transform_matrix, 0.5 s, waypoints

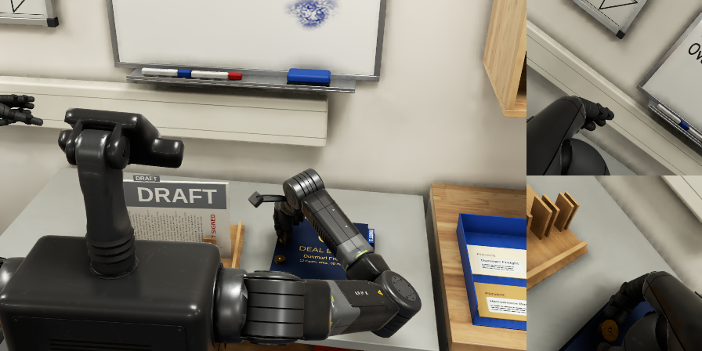R 552 -216 930, 0 0 -100, 96 28 0, 28, tips 14 25 124, 24 68 125, 7 68 125, -10 40 60, -22 39 55. L 528 340 1251, 50 -81 -30, -85 -52 -1, 96, tips 15 12 123, 21 -106 124, 4 -106 125, -13 -107 122, -28 -104 102. Base. Camera -687 -277 1823, 86 8 -50, 9 -100 -1
right matrix: -0.278 0.961 -0.002 0.552 0.961 0.278 0.002 -0.216 0.003 -0.001 -1.000 0.930; gripper: 0.028; thumb: 0.014 0.025 0.124; index: 0.024 0.068 0.125; middle: 0.007 0.068 0.125; ring: -0.010 0.040 0.060; little: -0.022 0.039 0.055
left matrix: 0.147 -0.854 0.499 0.528 -0.262 -0.520 -0.813 0.340 0.954 -0.011 -0.300 1.251; gripper: 0.096; thumb: 0.015 0.012 0.123; index: 0.021 -0.106 0.124; middle: 0.004 -0.106 0.125; ring: -0.013 -0.107 0.122; little: -0.028 -0.104 0.102
base: 0.000 0.000 0.000

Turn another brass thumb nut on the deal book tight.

right matrix: -0.756 0.655 -0.006 0.552 0.655 0.756 0.000 -0.215 0.004 -0.004 -1.000 0.929; gripper: 0.031; thumb: 0.015 0.024 0.124; index: 0.024 0.069 0.125; middle: 0.007 0.069 0.125; ring: -0.010 0.040 0.066; little: -0.021 0.039 0.058
left matrix: 0.147 -0.854 0.499 0.527 -0.261 -0.520 -0.813 0.340 0.954 -0.011 -0.300 1.251
